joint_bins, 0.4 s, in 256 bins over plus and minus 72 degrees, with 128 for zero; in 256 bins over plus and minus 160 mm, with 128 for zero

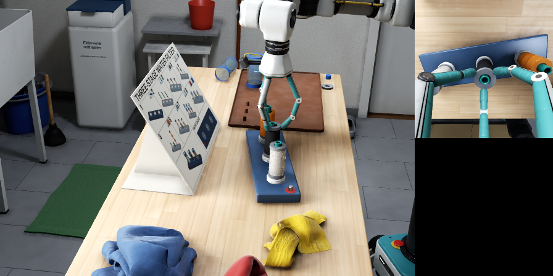R joints 101 10 -86 67 -87 97 15, 598 71 956, 0 -1 -100, -74 -67 0, 37, tips 0 -22 199, 22 13 199, -23 13 199. Torso joints 280. Base. Camera 1021 1438 1642, -16 -88 -46, -98 18 0

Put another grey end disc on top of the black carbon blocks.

128 128 128 129 128 128 128 33 128 127 129 129 129 128 127 128 128 128 128 128 128
